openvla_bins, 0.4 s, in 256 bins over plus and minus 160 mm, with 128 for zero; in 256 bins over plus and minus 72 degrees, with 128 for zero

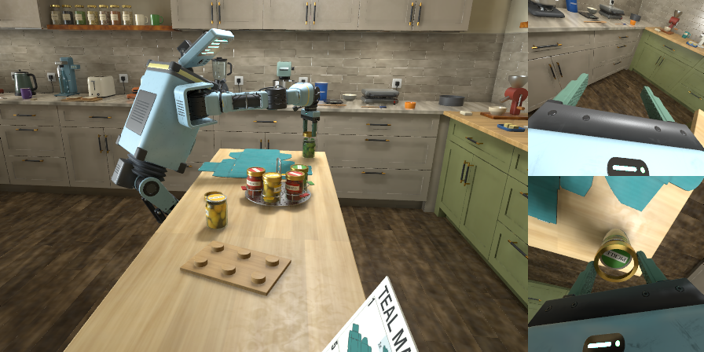R 240 -228 1980, -1 95 33, -46 -29 84, 71. L -152 -489 2369, 78 8 62, 59 27 -76, 94. Base. Camera 553, 1 -95 -32

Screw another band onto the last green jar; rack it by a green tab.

128 137 131 128 128 128 133 128 128 128 128 128 128 218 128 128 128
